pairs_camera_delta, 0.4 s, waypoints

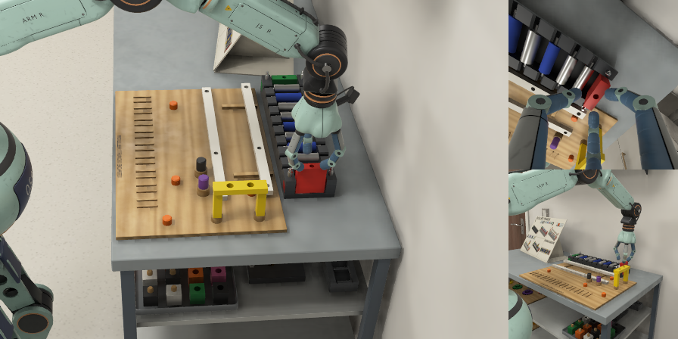R 109 -22 1627, -6 72 69, 16 69 -70, 40, tips 0 -28 147, 24 15 147, -23 15 146. Base. Camera 1951, 6 -77 -63

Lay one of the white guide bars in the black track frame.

position x=-31 y=-45 z=+35 rotation rx=-0.1 ry=-18.5 rz=-20.6 grip=+1 thumb thumb_x=+0 thumb_y=+0 thumb_z=+0 index index_x=+1 index_y=-1 index_z=+0 middle middle_x=+0 middle_y=+1 middle_z=+0 | base forward=+0 left=+0 turn_left=+0.0
